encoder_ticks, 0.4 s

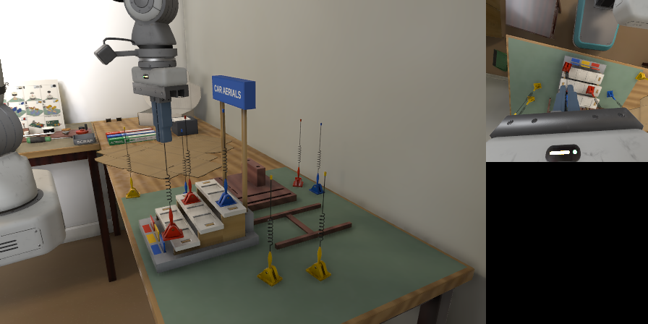R joints 43 4 118 0 58 -54, 354 -273 276, 0 0 -100, -20 98 0, 3. Torso joints 479. Base. Camera 159 -866 431, 50 80 -33, 85 -53 -1
2534,2098,3389,2044,2705,1429,3,479,0,0,2048

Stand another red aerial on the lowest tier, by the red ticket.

2417,1996,3486,2050,2714,1478,0,479,0,0,2048
